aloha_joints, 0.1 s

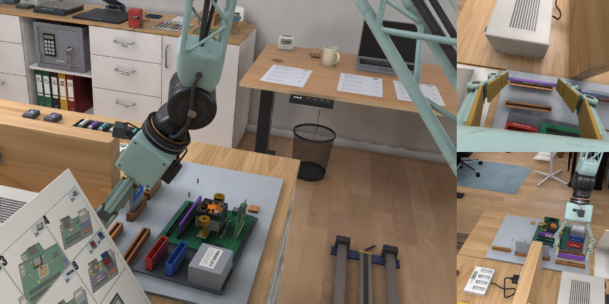R joints 38 43 125 124 23 19, 698 -380 90, 52 0 -85, 1 -100 1, 127. Torso joints 156. Base. Camera 290 388 682, 18 -87 -45, -97 -24 7
[0.658, 0.750, 2.173, 2.170, 0.395, 0.336, 0.72, 0.156, 0.000, 0.000, 0.000]

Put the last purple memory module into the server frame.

[0.698, 0.727, 2.160, 1.957, 0.438, 0.340, 0.66, 0.156, 0.000, 0.000, 0.000]
